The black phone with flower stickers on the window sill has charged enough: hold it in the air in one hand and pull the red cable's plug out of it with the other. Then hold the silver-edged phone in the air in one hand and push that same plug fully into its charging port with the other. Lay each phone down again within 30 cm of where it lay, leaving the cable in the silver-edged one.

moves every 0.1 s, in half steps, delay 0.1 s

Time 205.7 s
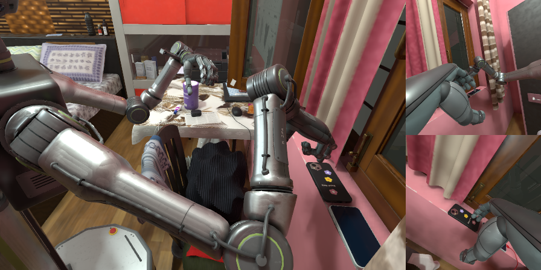C533 R564597372505600503600495498091t518501648i528610649m508610649r488548578l475547571e517592302 L493573442506565424439563548070t518488648i525401649m505400649r485400645l467397630e421617483

hold
hold
hold
hold
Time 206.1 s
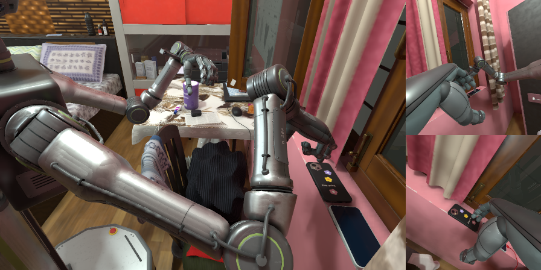C533 R564597372505600503600495498091t518501648i528610649m508610649r488548578l475547571e517592302 L493573442506565424439563548070t518488648i525401649m505400649r485400645l467397630e421617483

hold
hold
hold
hold
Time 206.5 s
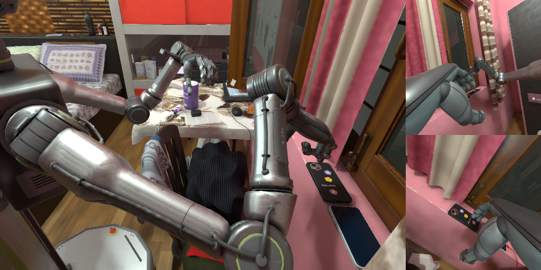C533 R564597372505600503600495498091t518501648i528610649m508610649r488548578l475547571e517592302 L493573442506565424439563548070t518488648i525401649m505400649r485400645l467397630e421617483

done
